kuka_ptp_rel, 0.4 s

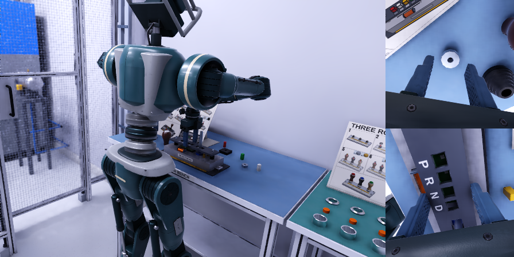R joints 85 10 -110 115 -104 73 18, 284 15 82, 0 0 -100, 100 1 0, 58. L joints 89 71 -122 121 -108 61 6, 335 313 50, 0 -1 -100, -74 -67 1, 45. Torso joints 491. Base. Camera -655 -759 540, 74 60 -30, 65 -76 8

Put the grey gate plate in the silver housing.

R: PTP_REL {A1 -0.40, A2 -0.12, A3 -0.38, A4 -0.11, A5 -0.57, A6 -0.22, A7 0.23}
R: GRIP(47.8)
L: PTP_REL {A1 0.01, A2 0.03, A3 0.00, A4 0.05, A5 -0.04, A6 0.01, A7 0.03}
